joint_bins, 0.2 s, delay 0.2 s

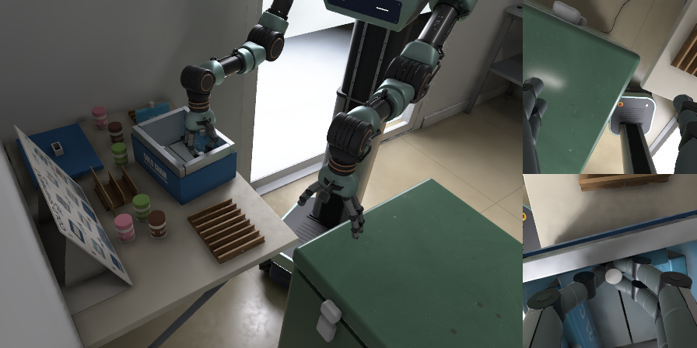R joints 25 3 70 10 -90 22, 575 -229 979, 9 13 -99, 92 -39 3, 6, tips 0 -11 145, 12 12 147, -12 11 146. L joints 50 0 47 0 -98 90, 656 238 1086, 0 0 -100, 0 -100 0, 126, tips 0 75 145, 12 -74 147, -12 -74 147. Torso joints 942. Base. Camera 1335 468 1806, -64 -40 -66, -58 81 7

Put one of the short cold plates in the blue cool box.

129 128 126 128 129 128 0 128 123 131 128 133 130 128 132 130 128 128 127 128 128 128 255 128 128 128 128 128 128 128 128 128 128 128 128 128
